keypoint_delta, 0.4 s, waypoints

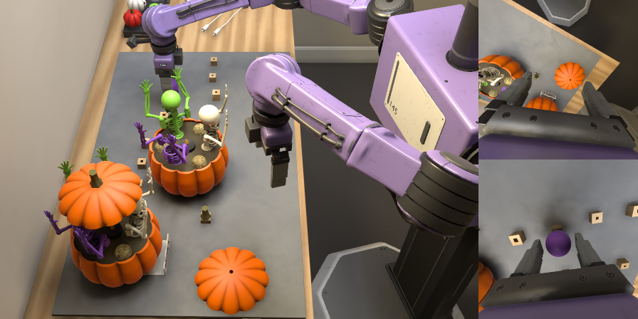R -215 1032 1161, -1 100 0, 2 0 100, 60. L 46 808 683, 0 100 0, 25 0 -97, 94. Base. Camera 1100, -1 76 65, 100 2 0

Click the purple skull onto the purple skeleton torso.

R500505501500501499500501499 L500500500 B500500500
